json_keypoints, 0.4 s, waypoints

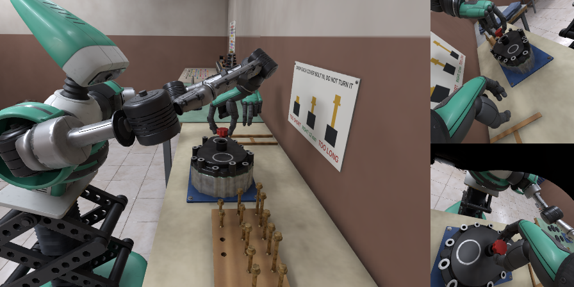R 538 -23 169, 1 0 -100, -88 48 -1, 29, tips 16 24 124, 23 69 126, 6 68 125, -10 43 56, -22 41 51. L 647 226 120, -1 2 -100, 0 100 2, 30, tips 15 -24 124, 24 -69 125, 6 -69 125, -10 -40 66, -21 -39 60. Base. Camera 485 -762 429, 4 92 -38, 100 -4 1
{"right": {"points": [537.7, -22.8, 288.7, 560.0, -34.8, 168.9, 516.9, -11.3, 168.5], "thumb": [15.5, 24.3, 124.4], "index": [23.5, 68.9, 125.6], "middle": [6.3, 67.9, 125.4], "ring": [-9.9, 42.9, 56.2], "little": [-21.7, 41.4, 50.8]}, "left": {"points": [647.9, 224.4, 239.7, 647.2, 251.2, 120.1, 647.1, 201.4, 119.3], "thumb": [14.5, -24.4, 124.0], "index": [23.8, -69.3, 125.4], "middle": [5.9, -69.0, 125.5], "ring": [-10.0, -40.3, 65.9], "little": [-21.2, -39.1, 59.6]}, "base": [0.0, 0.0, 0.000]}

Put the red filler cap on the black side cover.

{"right": {"points": [537.7, -21.9, 286.3, 553.9, -30.4, 166.4, 523.7, -14.0, 166.1], "thumb": [16.0, 34.8, 122.1], "index": [22.6, 62.4, 124.4], "middle": [6.1, 62.8, 123.4], "ring": [-10.1, 42.3, 55.9], "little": [-21.0, 40.6, 51.5]}, "left": {"points": [647.8, 223.5, 238.5, 646.9, 250.5, 118.9, 646.8, 200.7, 118.0], "thumb": [14.7, -24.6, 124.0], "index": [23.8, -69.1, 125.4], "middle": [5.8, -68.8, 125.5], "ring": [-10.1, -40.7, 65.6], "little": [-20.6, -38.9, 59.5]}, "base": [-0.4, -0.1, 0.000]}
